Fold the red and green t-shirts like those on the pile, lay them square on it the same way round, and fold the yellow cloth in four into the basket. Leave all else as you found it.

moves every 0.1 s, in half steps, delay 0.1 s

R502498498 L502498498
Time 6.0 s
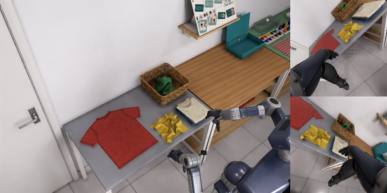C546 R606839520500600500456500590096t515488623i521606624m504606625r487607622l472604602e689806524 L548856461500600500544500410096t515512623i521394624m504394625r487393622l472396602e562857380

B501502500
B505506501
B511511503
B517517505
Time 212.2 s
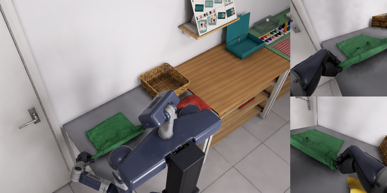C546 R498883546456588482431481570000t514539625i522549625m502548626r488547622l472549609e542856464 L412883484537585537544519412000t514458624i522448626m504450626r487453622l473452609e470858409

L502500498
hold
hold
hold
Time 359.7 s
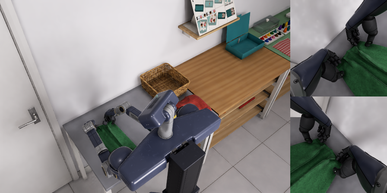C546 R435888563491599493416496554027t515526624i521567625m504567625r488568622l473570609e524845507 L410888544509599507530504405026t515474624i521432625m504432625r488432622l472431609e449847448

L502504498498500498500t501500500i500501500
R502506498 L502506500
hold
L502506498
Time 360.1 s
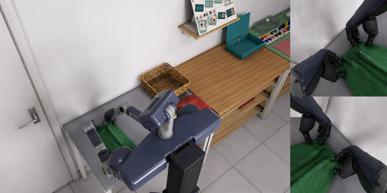C546 R435888563491599493416496554026t515526624i521567625m504567625r488568622l473570609e524845507 L410888544509599507530503405025t515474624i521433625m504433625r488432622l472431609e449846448

R502508498 Lm500500501
L502508498
R502508498t501500500
Rm499500500 Lt500500501
Lm499499501
Li500499501
Rm500501500
Rt500503500i500497500m500497500r500496500l500497500 Lt500495500i500503500m500503501r500504500l500503500
R502508496t500504500i500496500m501495500r500494500l500495500 L504508494t500493500i500507500m500505500r500506500l500505500
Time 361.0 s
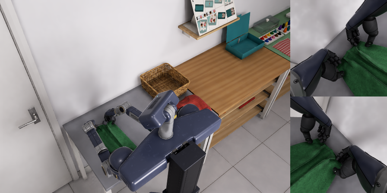C546 R435888563491599493416496554025t515526624i521567625m503566625r488567622l473570609e524845507 L410888544509599507530504405024t515473625i521434626m504434626r488433622l472431609e449846448

R504508494t500504500i500496500r500494500 L506508492m500506500l500505500
R506508492t500504500i500496500m500495500r500494500l500495500 L506508492t500493500i500507500m500505500r500506500l500505500
R508508492t500504500i500495500m500495500r500494500l500496500 L504508492t500494499i500507499m500505500r500506500l500505500
R508508492t500504500i500495500m500495500r500494500l500496500 L506508490t500493499i500507499m500505500r500506500l501505500
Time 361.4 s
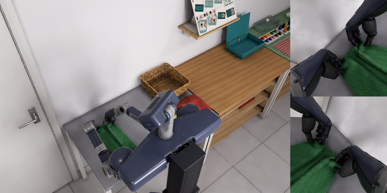C546 R436888563491599493416496554015t515531624i521561625m504560625r488559622l472563609e524846506 L411888544509599507530504405009t515465625i521442626m504441625r488441622l472438609e450847447

R508508492t500504500i500495500m500495500r500494500l500496500 L506508490t500494499i500506499m500505500r500506500l501505500
R508508492t500504500i500495500m500495500r500494500l500496500 L506508490t500495500i500505500m500505500r500506500l500505500
R506508492t500504500i500495500m500495500r500494500l500495500 L504508490t500495500i500505500m500505500r500506500l500505500
R506508494t500504500i500494500m500494500r500494499l500495500 L504508492t499493500i500506499m500505500r500506499l500505500
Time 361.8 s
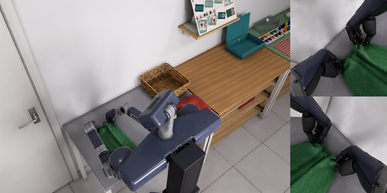C546 R437888562491599494416496554006t515535624i521556626m504556626r487551622l472558609e525847505 L412888542509599507530504405001t516462625i521447626m503446625r488449622l472445609e450848446

R504508494t500505500i500494499m500494499l500495500 Lt499491499i500507498m501506500l500505500
R504508496t499505500i500493498m500493499l500495500 Lt500488496i499508498m501503499l500505500
Rt499502499i500495499m500498499r500499500l500494500 Lt501479492i498512495m501505497r500501500
Rt500511497i499493498m501496498 Lt502470488i497517493m501508496
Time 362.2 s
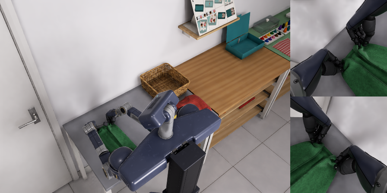C546 R437888562491599494416496554002t516536625i522553626m504553626r487547621l472551609e525847505 L412888542509599507530504405000t515461626i522448626m504449625r488453621l472451609e450848446

Rt501520493i498488496m501493497 L502510496
R504508496t502525490i498486494m501492496 Lm500508497
Li496508496
Rm500492496 Lt502474490
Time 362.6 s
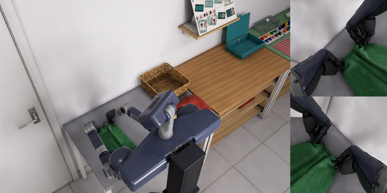C546 R437888562491599494416496554000t515537625i519552626m504552626r487547621l472549609e526847505 L412888542509599507530504405000t515458625i524455624m504448626r488453621l472451609e450848446

hold
hold
Lm501509496
R504506498 L502508496500500500500
R504502496 L502504494
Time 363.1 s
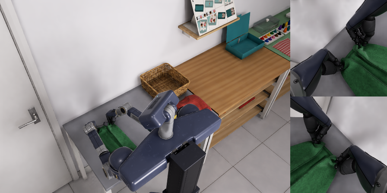C546 R437888561491599493416496554000t515537625i519552626m503552626r487547621l472549609e526847505 L412888542509599507530504405000t514457626i523454624m503448626r488453621l472451609e450848446

R506494494500498502500 L502496490502500500500
R508482492502498504500 L504484488504498502500
R512472490504498506500 L509470484508498502500m502510496
R515464487506498506500 L513462482510500504500
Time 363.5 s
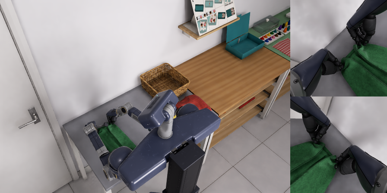C546 R438885560488599495415493553000t515537625i519552626m503552626r487547621l472549609e528849503 L413885540508599510531507405000t514457625i523454624m502447627r488453621l472451609e452850443

R517462483506500506500 L513460478510500504500t504475490
R517462481504500508500 L515462479508500502500
R517466481504500508500 L515466479506500502500
R519470483504500506500 L515470481506500502500t504475490
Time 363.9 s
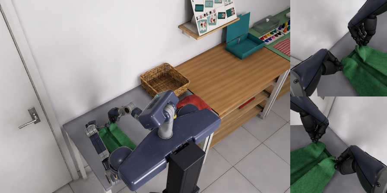C546 R442877557483598498416486552000t515537625i519552626m503552626r487547621l472549609e532852499 L416877536505598517531514406000t514456625i523454624m503447627r488453621l472451609e455853438

R515478483 L513478482504500500500
R510484488502500502500 L509486486504500500500
R506492492 L504492492
hold
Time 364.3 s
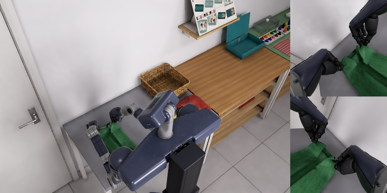C546 R444873554481598500416484552000t515537625i519552626m503552626r487547621l472549609e534853497 L417874533504598520531517406000t514456625i523454624m503447627r488453621l472451609e457854435

L502498500
hold
hold
hold
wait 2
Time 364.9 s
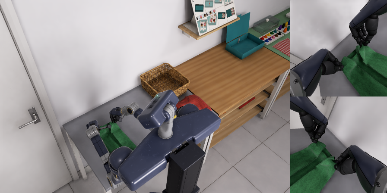C546 R444873554481598500416484552000t515537625i519552626m503552626r487547621l472549609e534853497 L418874534505598519531517406000t514456625i523454624m503447627r488453621l472451609e457854435

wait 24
R504492496500500502500 L504494494
R508486492502500504500 L508488490502500500500
R515478485504500504500 L513476482506500502500
R519470477504500506500 L517468477508500502500
R523462469504500508500 L523462469508500502500
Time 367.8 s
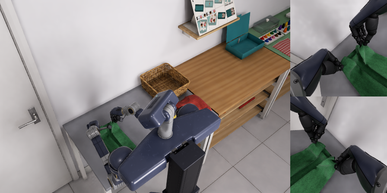C546 R446870552478598501417481552000t515537625i519552626m503552626r487547621l472549609e537854495 L419870531504597522530520407000t514456625i523454624m503447627r488453621l472451609e459855432

R529460465506500510500 L527460465508500502500
R531464463506500510500 L532462461510500504500
R534468459506500508500 L534466459510500504500
R536472457506500508500 L536472457510502502500
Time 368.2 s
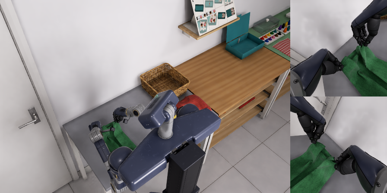C546 R452862545471596506419472551000t515538625i519552626m503552626r487547621l472549609e544857488 L425862524501596529530528409000t514456625i523454624m503447627r488453621l472451609e465857424

R536474455504500508500 L536476457510502502500
R538478455504500508500 L536478455508500502500
R538482455504500508500 L538480453508500502500
R538486453504500506500 L538484453508500502500
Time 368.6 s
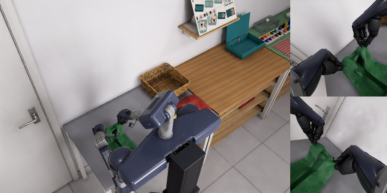C546 R460856534464593509421465550000t515538625i519553626m503552626r487547621l472549609e554858480 L434856513499593536529535411000t514456625i523454624m503447627r488453621l472451609e472858413

R538490451506500506500 L540490454508500502500
R540496452506500508500 L540498452508500502500
R540502454504500508500 L538504451508500502500
R540508454504498506500 L538508451508502502500
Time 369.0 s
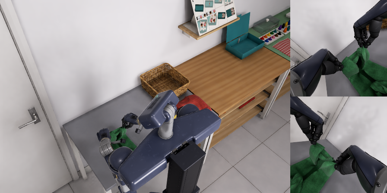C546 R468855525460591513423459549000t515538625i519553626m503552626r487547621l472549609e567857469 L441855504497591542529541413000t514456625i523454624m503447627r488453621l472451609e482856399

R538514453506498506500 L538512451508502502500
R538518453504500508500 L536516451508500502500
R538518453504500508500 L536518453508500502500
R538520453506500508500 L536522453508500502500
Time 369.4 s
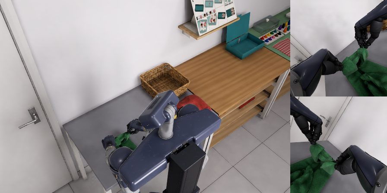C546 R476858516455588515425453547000t515538625i519553626m503552626r487547621l472549609e583850457 L449858494496588547527546416000t513456625i523454624m503447627r488453621l472451609e493847381

R538524455506500508500 L534526455510500502500
R536530457504500506500 L532528457510500502500
R532534459504500506500 L532534459508500502500
R529536463504500506500 L530538459506500502500
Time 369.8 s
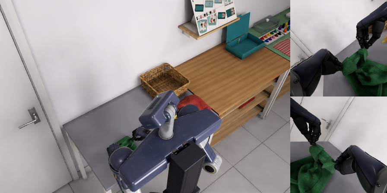C546 R483863506450585519428448545000t515538625i519553626m503552626r487547621l472549609e597838447 L456863485494585553526553419000t513456625i523454624m503447627r488453621l472451609e494834363

R529540465504500506500 L528538461506500502500
R529542465502500506500 L525540463506500502500
R527542467502500504500 L523542467506500502500
R523540473502500504500 L521540471504500502500
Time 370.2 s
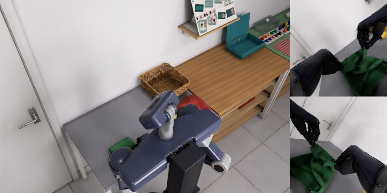C546 R490872498446582521430443544000t515538625i519553626m503552626r487547621l472549609e604829444 L462872476493582557525557422000t513456625i523454624m503447627r488453621l472451609e482825352

R519536479 L517536477
R513526484502500502500 L513526484502500500500
R508516490 L508516492
L504508496
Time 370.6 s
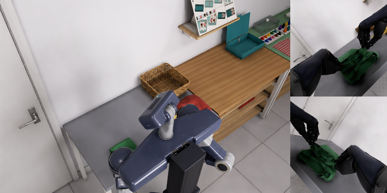C546 R493879494445580522432441543000t515538625i519553626m503552626r487547621l472549609e606826444 L465879472492581559525559423000t513456625i523454624m503447628r488453621l472451609e476823351

hold
hold
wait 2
R500502502 L498500504
hold
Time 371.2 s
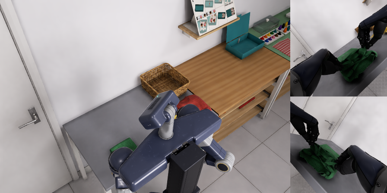C546 R493879494445580522431441543000t515538625i519553626m503552626r487547621l472549609e606827444 L466879472492581559525559423000t513456625i523454624m503447628r488453621l472451609e476823351

L500500502
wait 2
Rl500501500
Rt502515494i501492497m501498498r499506501l499505501 Lt503486494i498504498m501505496r499494501l499495501
Rt501499498i502508500m501509499r499514501l499515501 Lt502505499i499490501m501492499r500490500l498486501
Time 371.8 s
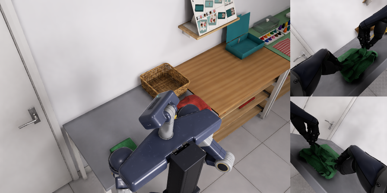C546 R493879494445580522431441543000t515538625i519553626m503552626r487547622l472549609e606827444 L466879472492581559525559423000t513456625i523454624m503447628r487453621l472451609e477823351

R500500500t500488500i502515500m501511500r500517500l500521501 Lt502517500i500478502m501485498r499481500l500479501
Rt499485501i501516500m500515500r500516500l501516500 Lt503517500i498480500m501485498r500486500l501485499
Ri500510499m500510500r501510499l501508499 Lt501516500m500491499r501491500
Rt500495500l501503499 Lt500508500m500497500r501494500l501496499
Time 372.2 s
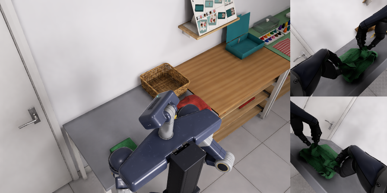C546 R493879494445580522431441543026t515527624i521568626m504567626r487567622l472570610e606827444 L466879472492581559525559423023t516470625i522434626m504432625r487435622l472431610e477823351

Rm500501500
Rr500501500 Lt500501500i500499500
hold
L500500498
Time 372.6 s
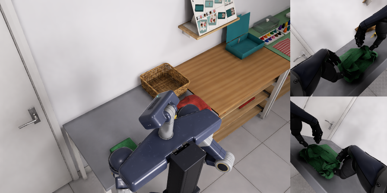C546 R493879494445580522431441543031t515524624i521570625m504570625r488570621l473572609e606827444 L466879472492581559525559423030t515476625i521431625m504430625r488430622l472428609e477823351

R502500498 L502500498
L502498498
R502498496 L504498496
R504498496 L504500496500498500500
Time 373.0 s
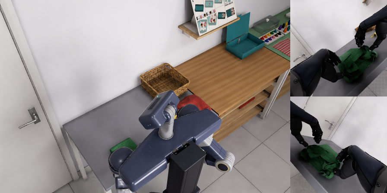C546 R494879494445580522431441543031t515524624i521570625m504569625r488570621l473572609e606826444 L466879472492581559525559423030t515476624i521431625m504430625r488430622l472428609e477822350

R504500496 L504500496
R504500496 L504500496
R504500494 L504498496
L502498496
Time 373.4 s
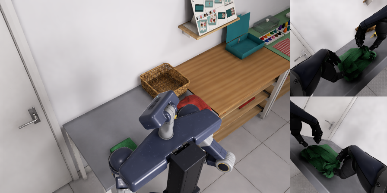C546 R494879492445580522431441543031t515524624i521570625m504569625r488570621l473572609e607825443 L467879471492581559525559423030t515476624i521431625m504430625r488430622l472428609e478822350

R502498496 L502500494
R504498496 L504500494
R504500496 L504500496500500502500
R504500496 L504498496
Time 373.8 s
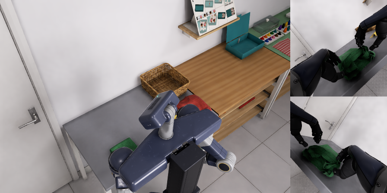C546 R495879492445580522431441543031t515524624i521570625m504569625r488570621l473572609e607824442 L467879469492581559525559423030t515476624i521431625m504430625r488430622l472428609e477820349

R504500496 L504500496
R502498496
L502500498
R500500498
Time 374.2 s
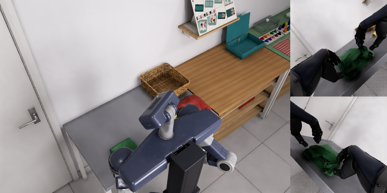C546 R496879491445580522431441543031t515524624i521570625m504569625r488570621l473572609e608823442 L468879469491580559525559423030t515476624i521431625m504430625r488430622l472428609e478820349

hold
hold
hold
hold
Re496498492
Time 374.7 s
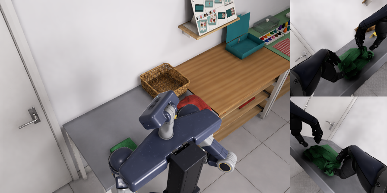C546 R496879490445580522431441543031t515524624i521570625m504569625r488570621l473572609e608823442 L468879469491580559525559423030t515476624i521431625m504430625r488430622l472428609e478820349

Re493498486
Re491498486
hold
R500496502498500498500 L498496500
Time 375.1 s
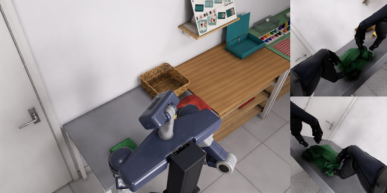C546 R496879490445580522431441543031t515524624i521570625m504569625r488570621l473572609e606822439 L468879468491580559525559423030t515476624i521431625m504430625r488430622l472428609e478820349

R498490502496500496500 L496490500498500498500
R496482502494502492500 L492482500494502498500
R494476502492504488500 L488476502492504498500
R490472502491504484500 L482470503490506496500
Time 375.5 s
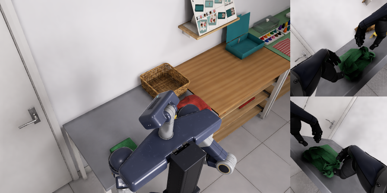C546 R495875491451585519428449547031t515524624i521570625m504569625r488570621l473572609e605821437 L466874468494583555524555420030t515476624i521431625m504430625r488430622l472428609e479818348

R484474503489504482500e477512483 L476470505488506494500
R478484505489506482500e464526487 L470474509486504493500
R474492507489506482500e453536486 L467480513484504493500
R470496507489506484500e444540488 L465484515484504495500
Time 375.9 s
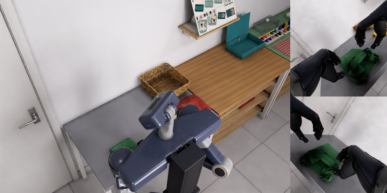C546 R491872491463592514424462553031t515524624i521570625m504569625r488570621l473572609e597826433 L461870470499588547524546414030t515476624i521431625m504430625r488430622l472428609e483820350

R468498505491504484500e442544494 L463488515484504495500
R468498505491504486500e440544500 L463490517484502493500
R468498505493504486500 L465492519484502493500
R468500505493504486500 L465494521486502495500
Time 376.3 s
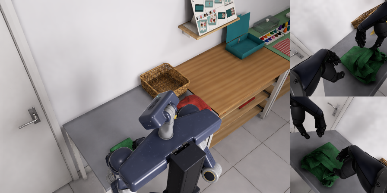C546 R485872492475596509423475558031t515524624i521570625m504569625r488570621l473572609e584836433 L453868473504593536524535409030t515476624i521431625m504430625r488430622l472428609e485833359

R472500505491504486500 L467496523486502495500
R478502503489504486500 L469496525484502495500
R482506501489504484500 L471498525484502495500
R486518499491504482500 L475498525484500495500
